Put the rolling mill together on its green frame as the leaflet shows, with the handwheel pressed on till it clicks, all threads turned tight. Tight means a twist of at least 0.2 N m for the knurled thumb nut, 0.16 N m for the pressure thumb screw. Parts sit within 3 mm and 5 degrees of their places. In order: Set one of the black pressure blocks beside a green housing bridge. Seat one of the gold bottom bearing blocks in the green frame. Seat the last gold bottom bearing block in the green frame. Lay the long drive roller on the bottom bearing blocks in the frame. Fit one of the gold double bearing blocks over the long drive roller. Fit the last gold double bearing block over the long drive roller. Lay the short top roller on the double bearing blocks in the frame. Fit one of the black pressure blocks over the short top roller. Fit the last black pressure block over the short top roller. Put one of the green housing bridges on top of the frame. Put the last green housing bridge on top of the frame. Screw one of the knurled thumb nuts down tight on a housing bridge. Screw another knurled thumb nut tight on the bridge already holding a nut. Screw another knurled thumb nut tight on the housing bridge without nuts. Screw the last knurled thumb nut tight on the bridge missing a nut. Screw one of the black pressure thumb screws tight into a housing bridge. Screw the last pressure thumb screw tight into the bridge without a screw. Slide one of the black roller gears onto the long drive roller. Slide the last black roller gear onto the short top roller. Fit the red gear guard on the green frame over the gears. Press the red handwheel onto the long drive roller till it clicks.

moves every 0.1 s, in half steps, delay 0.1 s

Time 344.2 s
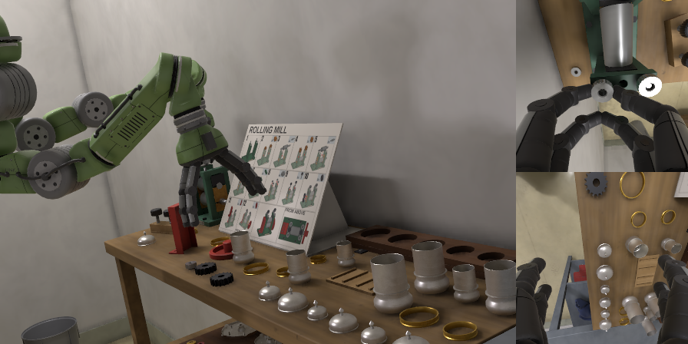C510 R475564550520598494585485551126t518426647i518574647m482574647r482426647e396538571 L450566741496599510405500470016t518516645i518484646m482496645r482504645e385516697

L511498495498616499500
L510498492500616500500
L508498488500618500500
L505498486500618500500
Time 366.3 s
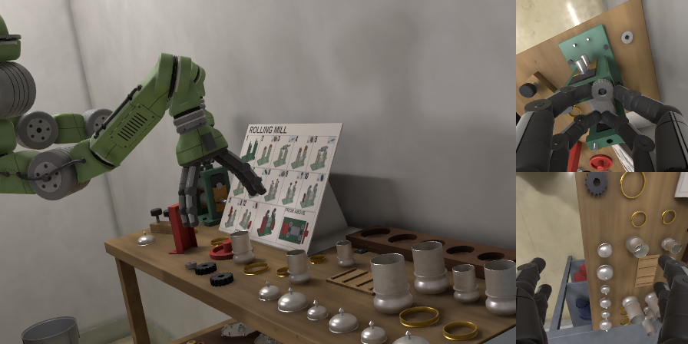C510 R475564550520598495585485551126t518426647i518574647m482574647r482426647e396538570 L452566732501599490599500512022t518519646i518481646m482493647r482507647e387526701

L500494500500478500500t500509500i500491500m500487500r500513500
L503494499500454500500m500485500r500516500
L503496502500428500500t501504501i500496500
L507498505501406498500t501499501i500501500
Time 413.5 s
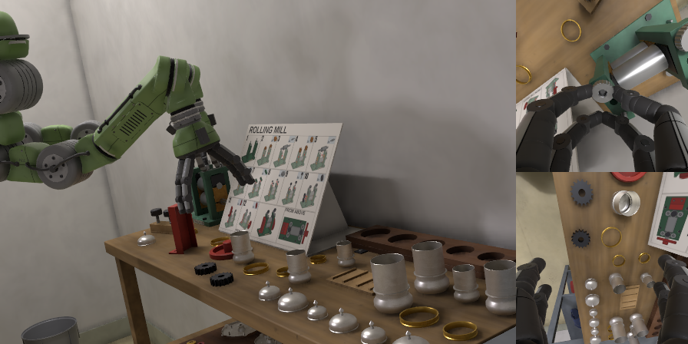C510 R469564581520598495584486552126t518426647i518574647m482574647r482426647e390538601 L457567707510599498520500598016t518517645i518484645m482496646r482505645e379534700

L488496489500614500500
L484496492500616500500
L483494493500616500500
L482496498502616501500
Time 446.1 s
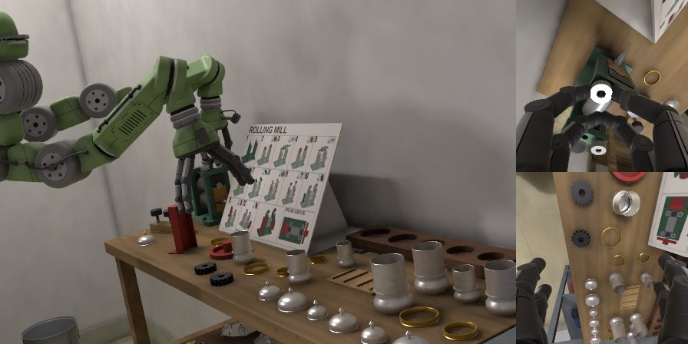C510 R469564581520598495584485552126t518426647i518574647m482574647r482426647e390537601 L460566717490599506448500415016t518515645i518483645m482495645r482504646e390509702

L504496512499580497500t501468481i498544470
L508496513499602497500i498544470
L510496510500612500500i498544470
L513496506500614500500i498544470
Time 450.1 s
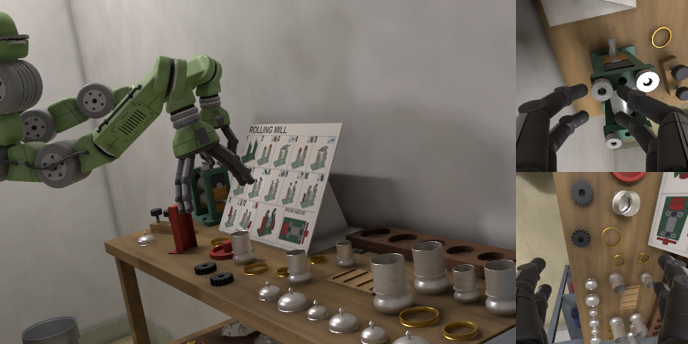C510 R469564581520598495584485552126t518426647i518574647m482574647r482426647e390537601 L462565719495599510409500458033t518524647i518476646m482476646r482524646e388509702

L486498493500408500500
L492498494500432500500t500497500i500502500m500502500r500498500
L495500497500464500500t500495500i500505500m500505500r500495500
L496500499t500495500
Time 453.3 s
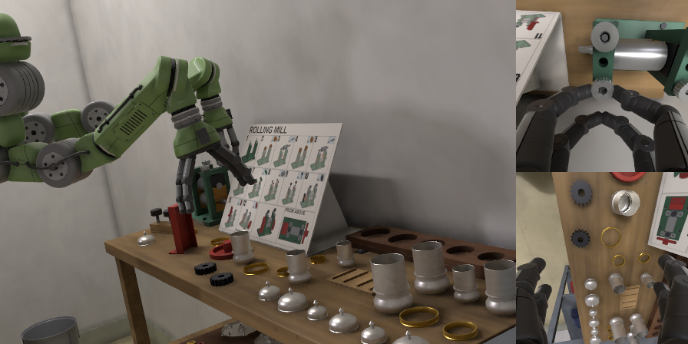C510 R470564581520598495584486552126t518426647i518574647m482574647r482426647e389537601 L469566717509599504458500591016t518516645i518484646m482496645r482505645e387521703

L490496483500618500500
L486496485499618502500
L483496489499616502500
L480496491500616500500
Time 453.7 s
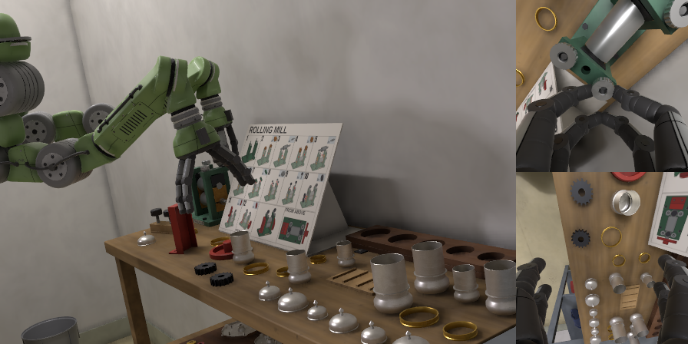C510 R470564581520598495584486552126t518426647i518574647m482574647r482426647e389537601 L469566712510599495542500591016t518516645i518484646m482496645r482505645e388523703

L478496493502612501500t500475487i500537478m500534476r500466476
L481496499502592501500t500491497i500514495m500513494r500487494
L483496503500568500500t500501500i500500501m500500501r500500501
L487496505500540500500t500501500i500499500m500499500r500501500
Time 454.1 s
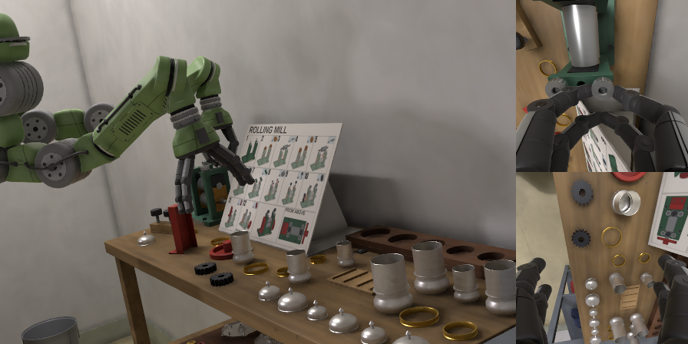C510 R469564581520598495584485552126t518426647i518574647m482574647r482426647e389537601 L466566710504599490592500540018t518517646i518483646m482495645r482505645e389523704

Lt500501499i500499499m500499499r500501499
L497496505t500500499i500499499m500499499r500501499
L498494503500494500500t501504500i500495500m500493500r500507500
L500494500500474500500t501508501i500492500m500485501r500515501
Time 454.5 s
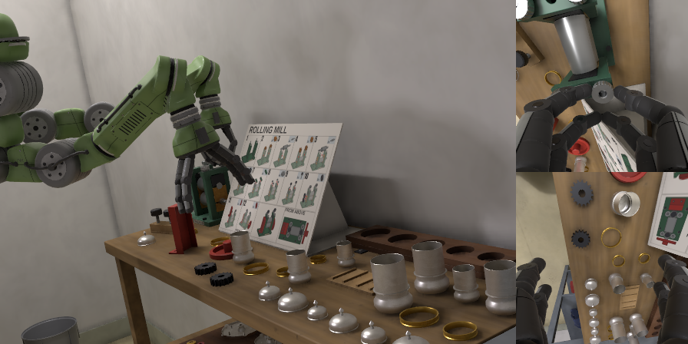C510 R469564581520598495584486552126t518426647i518574647m482574647r482426647e390537601 L465566711503599490596500529024t518520645i518481646m482492645r482508645e389523705

L502496501500450500500t501507501m500485501r500514501
L504498505500420500500t500502501i500498500r500510501
L508498510500396500500t500498500
L505498513500386500500t500497500
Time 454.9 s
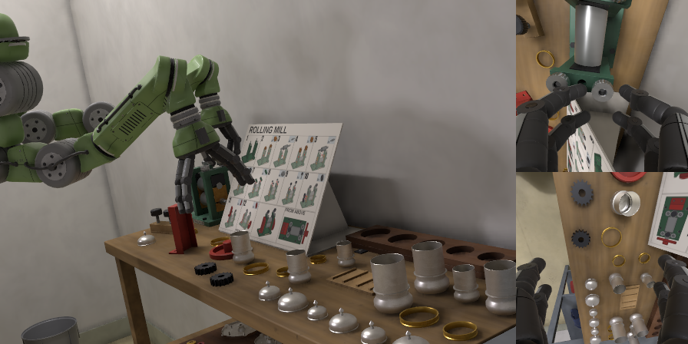C510 R469564581520598495584485552126t518426647i518574647m482574647r482426647e390537601 L467565712507599492573500569036t519527647i518475646m482478646r482522646e388522704

L504498515500384500500m500499500
L499500516500386500500r500501500
L497498515500386500500
L493496514500384500500
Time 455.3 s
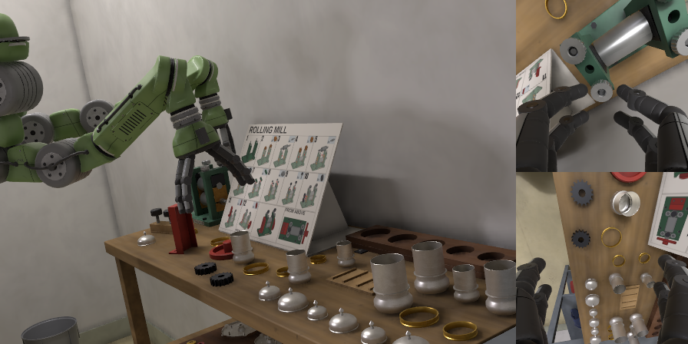C510 R469564581520598495584485552126t518426647i518574647m482574647r482426647e390537601 L468565715510599500495501600033t519524646i518475646m482476646r482523647e387520704

L490498515502384501500
L487500513502384501500
L485498512501384498500
L483496508501384498500
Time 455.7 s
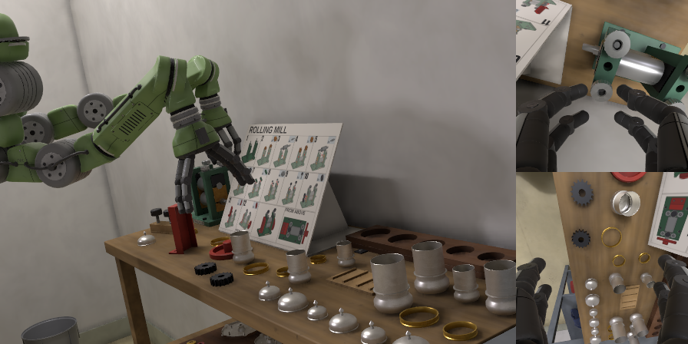C510 R469564581520598495584485552126t518426647i518574647m482574647r482426647e390537601 L466565718506599508421500561033t519524646i518475646m482476646r482524647e387516702

L482498505500384500500
L482498502500384500500
L481498499500384500500
L482498495500384500500
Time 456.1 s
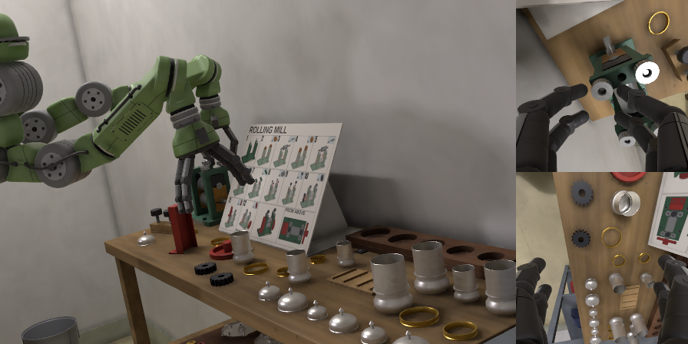C510 R469564581520598495584485552126t518426647i518574647m482574647r482426647e390537601 L463565719498599510402500479033t519524646i518475646m482476646r482524647e388508702

L483498493501388498500
L486498493500408500500
L490498493500434500500t500498500i500502500m500502500r500497500
L493498495500464500500t500495500i500504500m500504500r500495500
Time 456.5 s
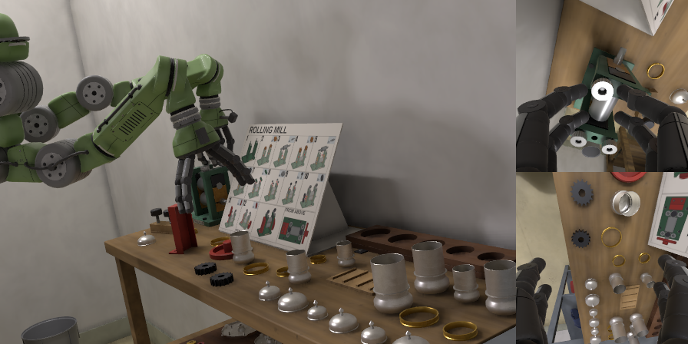C510 R469564581520598495584485552126t518426647i518574647m482574647r482426647e390537601 L460565717491599506442500418033t519524646i518475646m482476646r482524647e389504702

L494502498i500504500m500504500r500495500
L496502499t500495500i500504500m500504500r500495500
L496502502t500495500i500504500m500504500r500495500
Lt500501500i500504500m500504500r500495500
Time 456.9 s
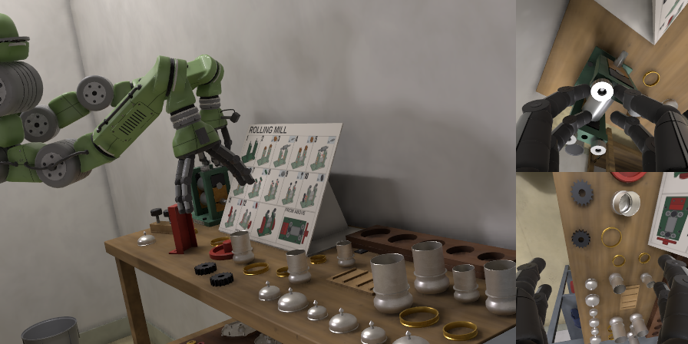C510 R469564581520598495584485552126t518426647i518574647m482574647r482426647e390537601 L460566717491599505451500413023t519519647i518480646m482481646r482518647e389504703

L496500502500502500500t500501500i500499500m500504500r500495500
Lm500504500r500495500
Lm500504500r500495500
L496500499501502498500m500504500r500495500
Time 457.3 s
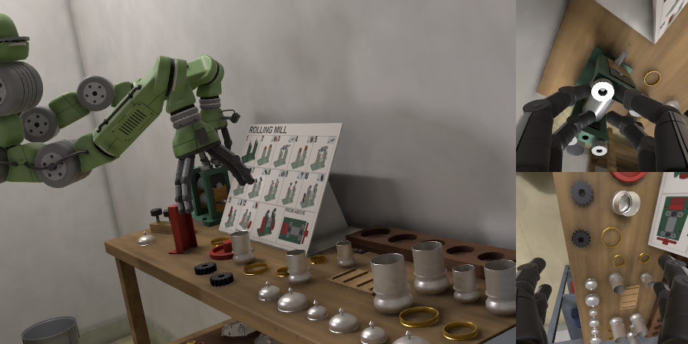C510 R469564581520598495584485552126t518426647i518574647m482574647r482426647e390537601 L460566717491599505450500413024t519520647i518480646m482485646r482512647e389504703

Lm500505500r500495500
L497498501m500505500r500495500
Lm500505500r500495500
Lm500505500
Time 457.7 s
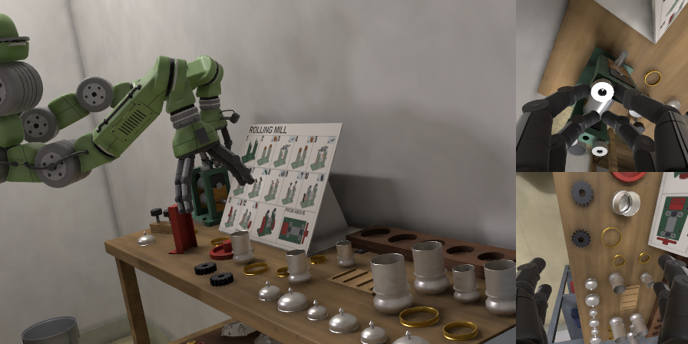C510 R469564581520598495584485552126t518426647i518574647m482574647r482426647e390537601 L460566717491599506449501414025t519520647i518479646m482491647r482507647e389505702

Lt500499500m500503500r500499500
Lt500485495i500519493m500518490r500481489
Lt500472487i500537481m500535476r500464474
L497498501500504500500t500468481i500542473m500540467r500458465
Re503498499 L498498503500524500500t500466479i500544470m500542464r500456462e502522501
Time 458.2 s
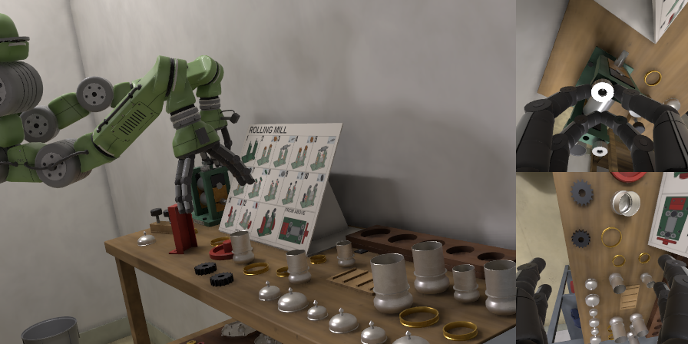C510 R469564581520598495584485552126t518426647i518574647m482574647r482426647e390537601 L460566717491599506449501414018t519517646i518483645m482494646r482504646e389505702

L501498506498550499500
L506496509498580499500t500468480
L509496508500604500500t499469481
L511496505500614500500
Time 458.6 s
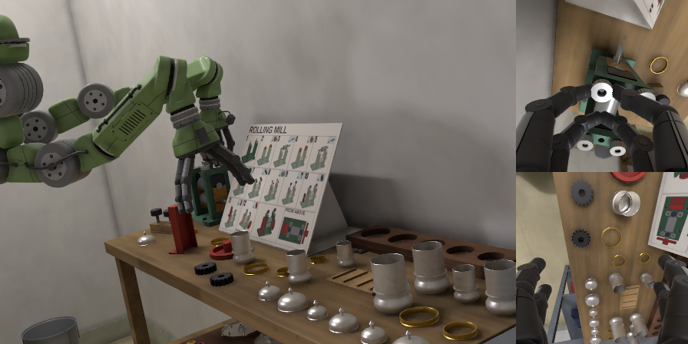C510 R469564581520598495584485552126t518426647i518574647m482574647r482426647e390537601 L461566718494599508422500437017t519516645i518483645m482495645r482504646e388510702

L512496503500616500500
L513496499500616500500
Re503498499 L512496496500616500500e501536503
L510498492498616499500
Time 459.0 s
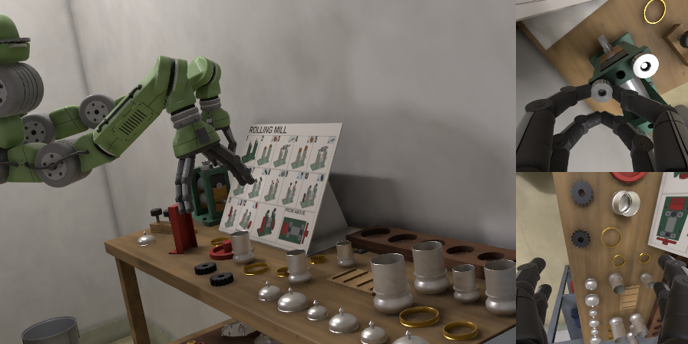C510 R469564581520598495584486552126t518426647i518574647m482574647r482426647e389537601 L465566719502599510402500518017t518516645i518483645m482495645r482504646e388517702

L507498490498616499500
L505496486500616500500
L503496485502616501500
L498496484500616500500
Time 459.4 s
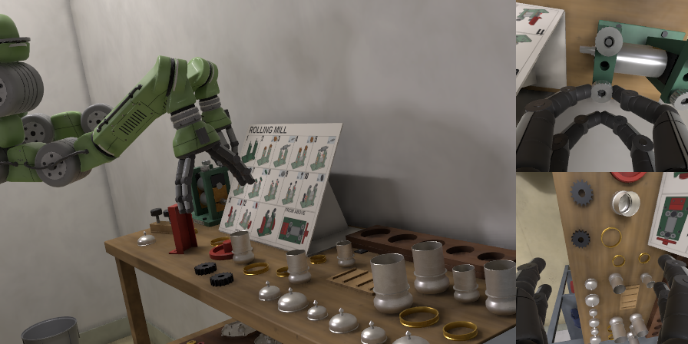C510 R469564581520598495584486552126t518426647i518574647m482574647r482426647e389537601 L468566717509599505449500586017t518516645i518483645m482495645r482504646e387523703

L496496485499616502500
L491498484499616502500
L488496485500616500500
L485496487500616500500
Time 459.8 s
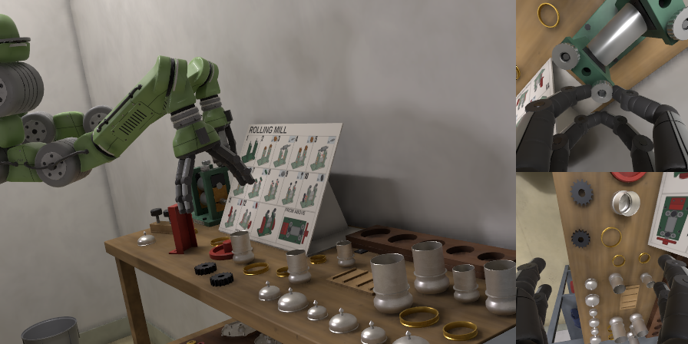C510 R469564581520598495584486552126t518426647i518574647m482574647r482426647e389537601 L468566713510599496533500594017t518516645i518483645m482495645r482504646e388525704

L483496489500612500500t501475487i500535480m500534476r500465474
L483496493500592500500t500491496i500513495m500513493r500486493
L485496497500568500500t500501500i500500501m500500501r500500501
L490496500500538500500t499501500i500499500m500499500r500501500
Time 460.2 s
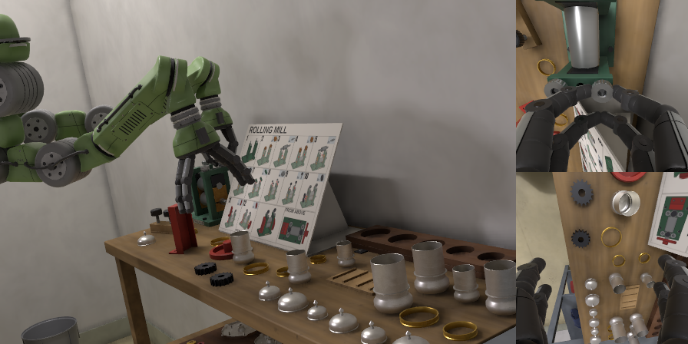C510 R469564581520598495584485552126t518426647i518574647m482574647r482426647e389537601 L466566711505599490591500542018t518517646i518483645m482494645r482504646e389525704

Lt500501500i500498500m500499500r500501500
L496496499t500501499i500498499m500499499r500501499
L497494501500494500500t500505500i500494500m500494500r500506500
L499494502500474500500t500509500i500492501m500486500r500515500e503502499
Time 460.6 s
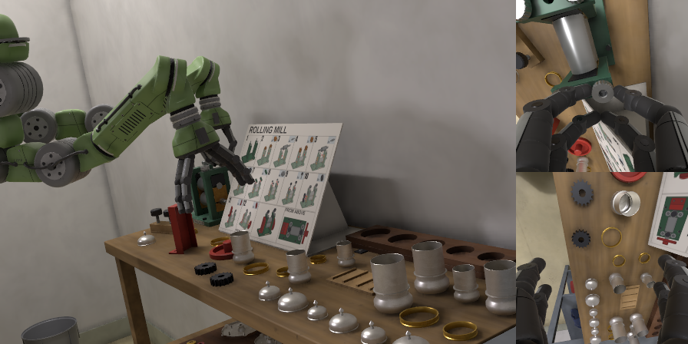C510 R469564581520598495584485552126t518426647i518574647m482574647r482426647e389537601 L465566711503599490596500527023t518520646i518481645m482491646r482506647e390524705

L502496504500450500500t500507501i500495501m500486501r500516500
L505498506500420500500t500502501i500498501r500512500
L506498509500396500500t501498500i500501500
L504498512500384500500t501497500m500498500r500503500
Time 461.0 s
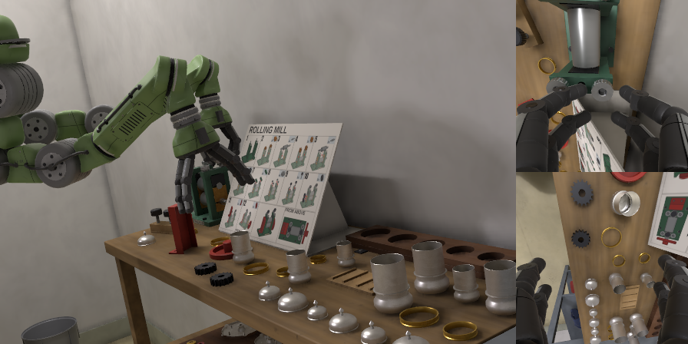C510 R469564581520598495584485552126t518426647i518574647m482574647r482426647e390537601 L466565711506599491581500559037t518527647i518474646m482478647r482521646e389524704

Re503498499 L504498515500382500500e498500496
L502498516500384500500t500499500i500501500
L499498516500384500500
L492500516500384500500
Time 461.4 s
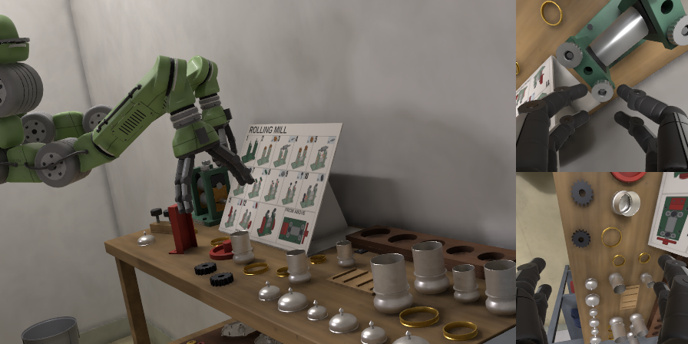C510 R469564581520598495584485552126t518426647i518574647m482574647r482426647e390537601 L468565714510599499507500600033t519524646i518475646m482476647r482524646e388524704

L490498515501384498500
L487498513501382498500
L485498512500384500500e503478495
L483498508500384500500e508478498
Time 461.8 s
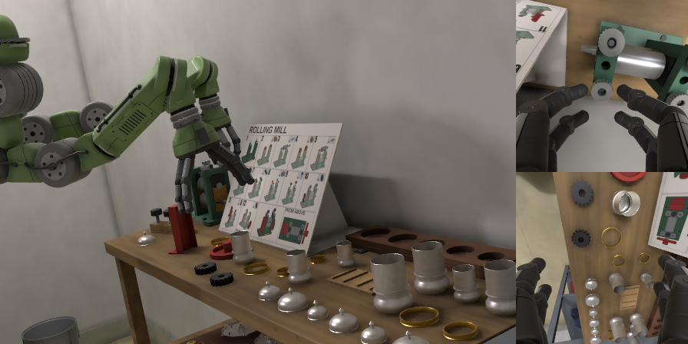C510 R469564581520598495584485552126t518426647i518574647m482574647r482426647e390537601 L467565718508599507428500570032t519524646i518476646m482476647r482524646e387521702

L482498505500384500500
L480498501500384500500
L479498498500384500500
L482498495500382500500e507474500
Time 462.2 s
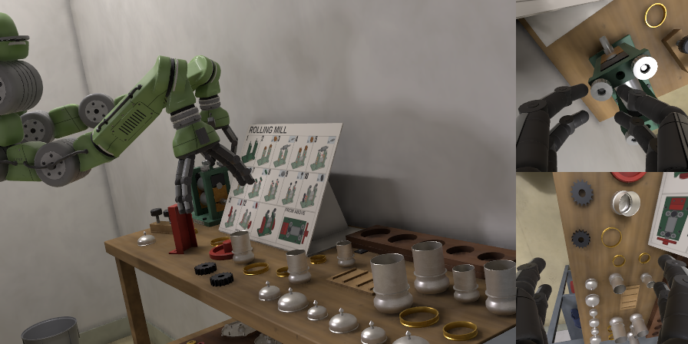C510 R469564581520598495584486552126t518426647i518574647m482574647r482426647e389537601 L463565719499599510400500491032t519524646i518476646m482476647r482524646e388515702

L483498493500386500500e509490504
L488498492500408500500e506496502
L492498494500432500500t500498500i500502500m500503500r500498500e504494501
L493500495500464500500t500495500i500504500m500505500r500495500e502498501
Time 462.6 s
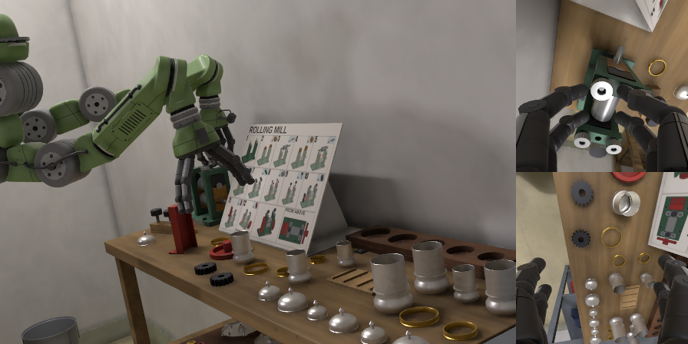C510 R469564581520598495584485552126t518426647i518574647m482574647r482426647e389537601 L461565717492599507437500422032t519524646i518476646m482476647r482524646e389511702

L494500498i500504500m500505500e500500500
L496502499t500495500i500504500m500505500r500495500e500502500
L496502502t500495500i500504500m500505500r500495500e500502500
Lt500495500i500504500m500505500r500495500e500502500
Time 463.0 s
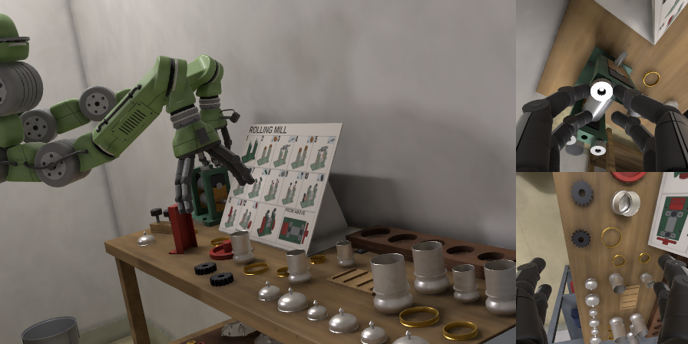C510 R469564581520598495584485552126t518426647i518574647m482574647r482426647e389537601 L460566717491599505451500413023t519519646i518480646m482481647r482519646e389511703

Lt500501500i500499500m500505500r500495500
L497500501500502500500t500501500m500505500r500495500
Lm500505500r500495500
Lm500505500r500495500
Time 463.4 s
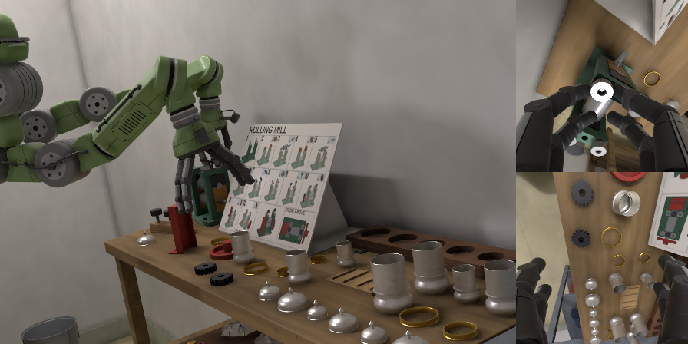C510 R469564581520598495584485552126t518426647i518574647m482574647r482426647e389537601 L460566717491599505450500413023t519519647i518480647m482487647r482513647e389512703

Lm500505500r500495500
Lm500505500r500495500
L494498501500502500500m500505500r500495500
Lt500485494i500519493m500518491r500483491
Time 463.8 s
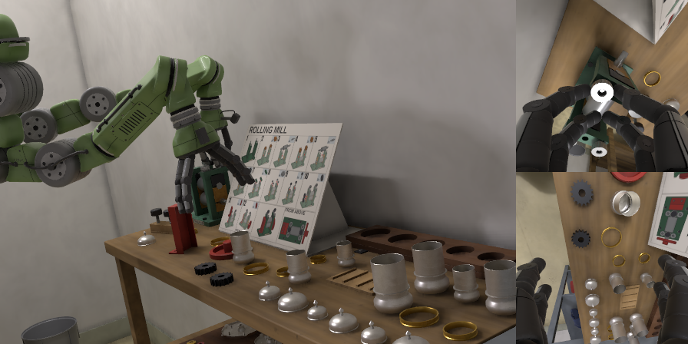C510 R469564581520598495584485552126t518426647i518574647m482574647r482426647e389537601 L460566717491599505450500414023t519519647i518480647m482493647r482508647e389512703

Lt500472486i500537481m500534476r500466476
Lt500464478i500547468m500544461r500456462
hold
L497498501500504500500t500466479m500542463r500458464
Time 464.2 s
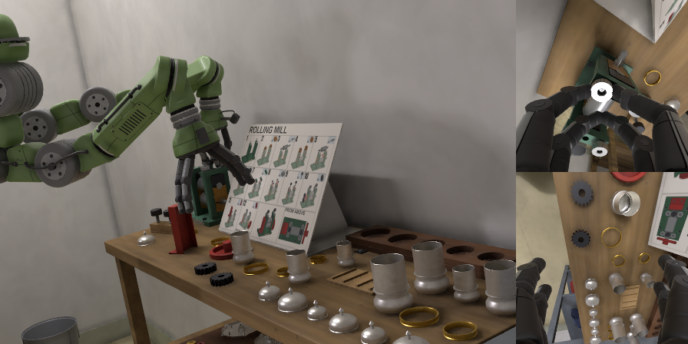C510 R469564581520598495584485552126t518426647i518574647m482574647r482426647e389537601 L460566717491599506449500414016t519515646i518483646m482496646r482505645e389512703

L499498504500524500500
L503496507499550497500
L506498509499580497500
L510498510500604500500
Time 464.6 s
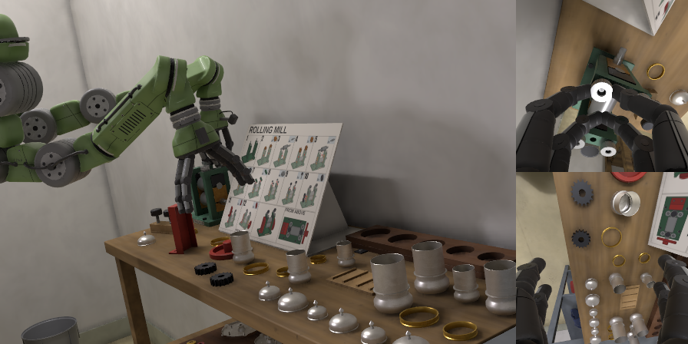C510 R469564581520598495584485552126t518426647i518574647m482574647r482426647e389537601 L460566718492599507434500425016t519515646i518483645m482496645r482505645e389514702

Re503498499 L513498506500614500500e503536499
Re501498503 L515498503500616500500e502538501
L513498499500618500500e500530500
Re503500499 L513498495500618500500e501526503
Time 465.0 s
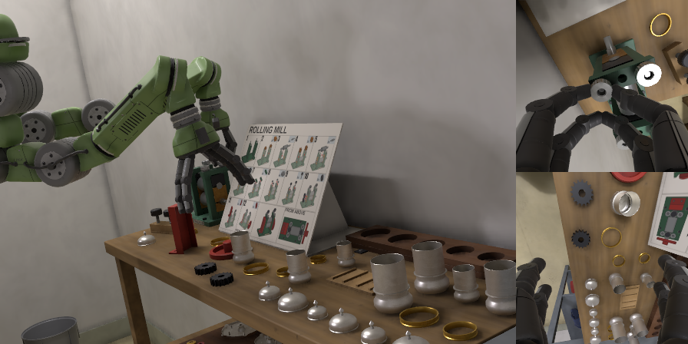C510 R469564581520598495584486552126t518426647i518574647m482574647r482426647e389537601 L464566719500599511400500496016t519515646i518483645m482496645r482505645e389521702

L511498491498616499500
L508498488498616499500
L505498486500618500500
L501498484500618500500
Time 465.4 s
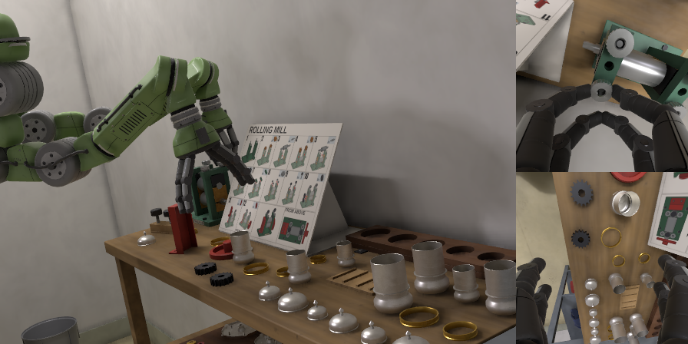C510 R469564581520598495584486552126t518426647i518574647m482574647r482426647e389537601 L467566718508599507433500574016t519515646i518483645m482496645r482505645e389526703

L498498482499618502500
L494498484499618502500
L491498484500616500500
L486498485500616500500
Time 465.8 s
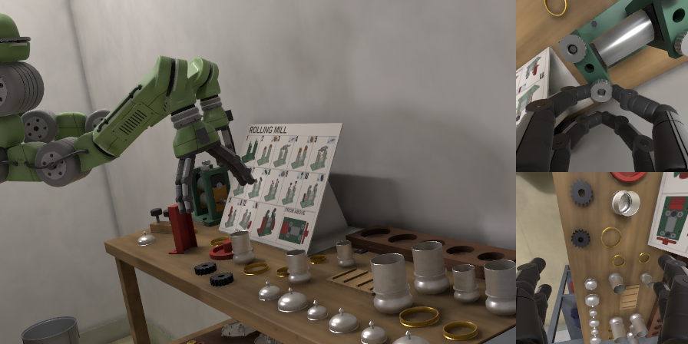C510 R470564581520598495584486552126t518426647i518574647m482574647r482426647e389537601 L469566714510599498514500599016t519515646i518483645m482496645r482505645e389527704

L483498489500618500500
L482498490499614502500t500474486i500537479m500534475r500466475
L482498495499592502500t500491497i500514495m500513494r500487494
L484498499500566500500t500501500i500500501m500500501r500500501
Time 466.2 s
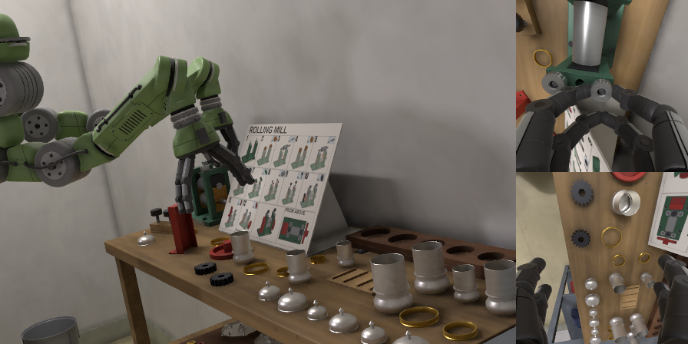C510 R469564581520598495584485552126t518426647i518574647m482574647r482426647e389537601 L467566711506599491585500553016t519515646i518483645m482496645r482505645e390527704

L489496502500538500500t500501500i500499500m500499500r500501500
Lt500501499i500499499m500499499r500501499
L494496501t500501499i500498499m500499499r500501499
L497496501500494500500t500505500i500495500m500494500r500506500
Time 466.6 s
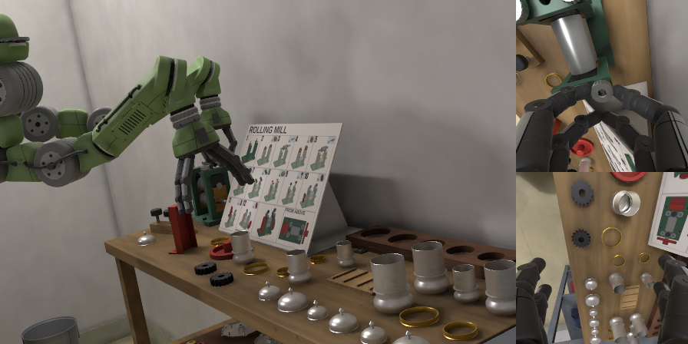C510 R469564581520598495584485552126t518426647i518574647m482574647r482426647e389537601 L465566711502599490597500524021t519518646i518481646m482493646r482507646e390526705

L500494500500474500500t500509500i500491500m500485500r500515500
L501496503500450500500t500507501i500494501m500485501r500515501e500504500
L504498505500418500500t500502501i500498501
L508498510500394500500t500498500i500502500m500494500
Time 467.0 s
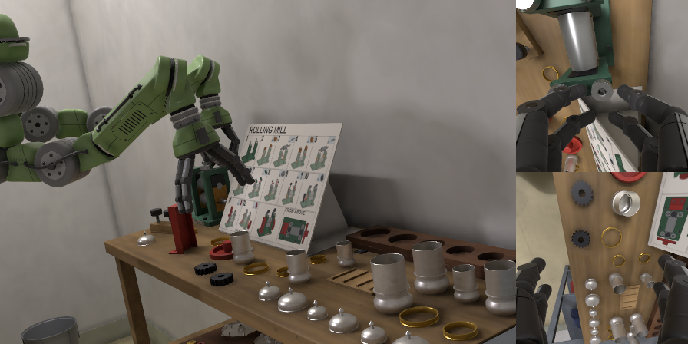C510 R469564581520598495584485552126t518426647i518574647m482574647r482426647e389537601 L466566711504599490591500542036t519526646i518474646m482482646r482519646e390526705

L508496513500386500500i500502500
Re503498499 L503498514500384500500e498506496
L499498516501382498500
L498498518501382498500
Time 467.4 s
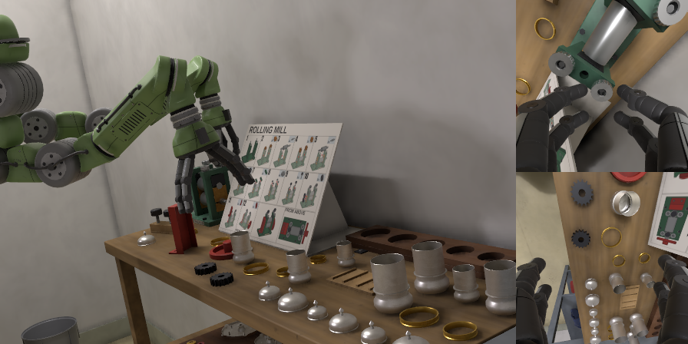C510 R469564581520598495584485552126t518426647i518574647m482574647r482426647e389537601 L468565714509599496531501595033t519524646i518475646m482476646r482523647e389527704

L494498515500382500500
L490498515500382500500
L487498513500382500500
L485498512500382500500e502484497
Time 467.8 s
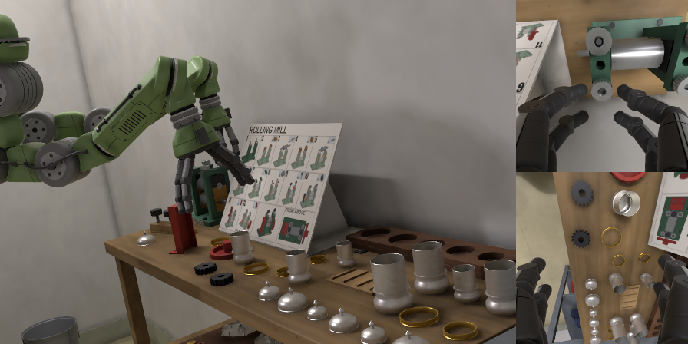C510 R469564581520598495584485552126t518426647i518574647m482574647r482426647e389537601 L468565717509599505446500584033t519524646i518475646m482476646r482524647e389526703

L483498508500384500500e506486499
L482498505500384500500
L482498502500382500500
L479498498501382498500
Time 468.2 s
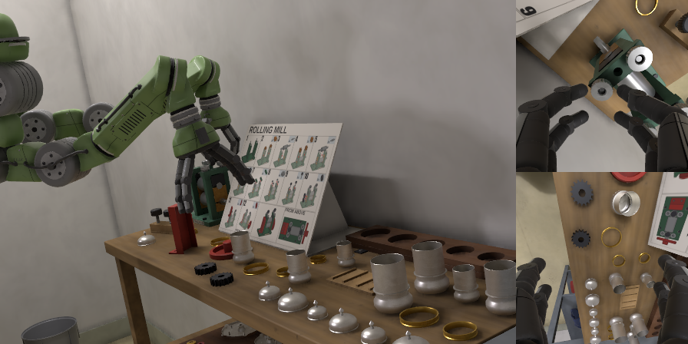C510 R469564581520598495584485552126t518426647i518574647m482574647r482426647e389537601 L465565719501599510401500513033t519524646i518475646m482476646r482524647e389522702

L482498495501382498500
L483498493500386500500
L486496493500406500500
L490498493500432500500t500498500i500502500m500502500r500497500e503480502
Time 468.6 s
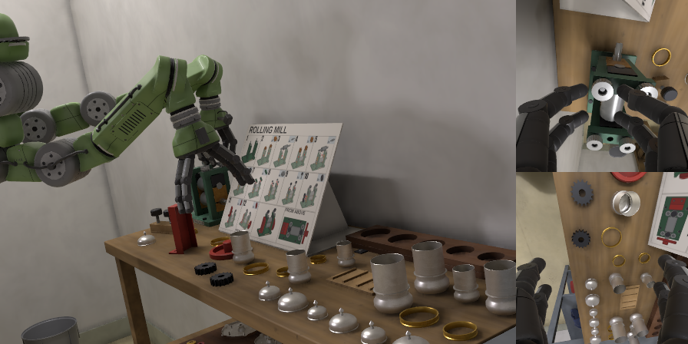C510 R469564581520598495584485552126t518426647i518574647m482574647r482426647e389537601 L461566718493599508426500433033t519524646i518475646m482476646r482524647e389514702

L493500495500464500500t500496500i500505500m500505500r500495500
L496502499r500495500
Lt500496500i500505500m500505500r500495500
L496502502t500496500i500505500m500505500r500495500
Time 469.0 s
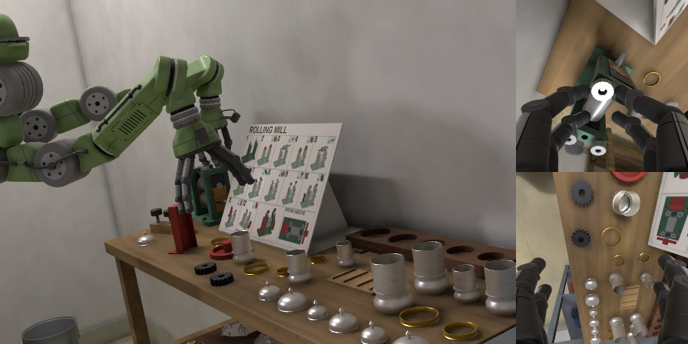C510 R469564581520598495584485552126t518426647i518574647m482574647r482426647e389537601 L460566717491599506451500413026t519521646i518479646m482479646r482520647e389511703

L496500502500502500500t500496500i500505500m500505500r500495500
Lt500501500i500505500m500505500r500495500
L497500501500502500500i500499500m500505500r500495500
Lm500505500r500495500
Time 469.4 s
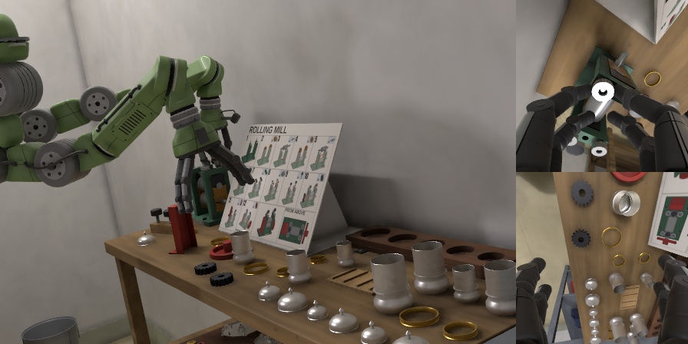C510 R469564581520598495584485552126t518426647i518574647m482574647r482426647e389537601 L460566717491599506450500413021t519519647i518483647m482485646r482514647e390511703

L496500499498502499500m500505500r500495500
Lm500505500r500494500
Lm500505500r500494500
Li500501500m500505500
